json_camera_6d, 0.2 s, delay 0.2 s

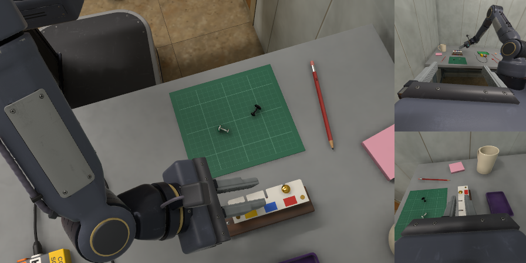R 78 89 548, 84 -6 54, 28 90 -34, 20. L -76 -616 651, 21 94 -28, -98 22 -2, 110. Camera 652, -6 -34 -94
{"right": {"position": [0.078, 0.089, 0.548], "rotation": [0.463, -0.439, -0.770, 0.279, 0.897, -0.344], "gripper": 0.020}, "left": {"position": [-0.076, -0.616, 0.651], "rotation": [-0.044, -0.272, -0.961, -0.976, 0.217, -0.017], "gripper": 0.110}}

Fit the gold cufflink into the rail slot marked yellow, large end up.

{"right": {"position": [0.125, 0.085, 0.575], "rotation": [0.463, -0.440, -0.770, 0.277, 0.897, -0.346], "gripper": 0.020}, "left": {"position": [-0.076, -0.615, 0.651], "rotation": [-0.046, -0.273, -0.961, -0.976, 0.218, -0.015], "gripper": 0.110}}
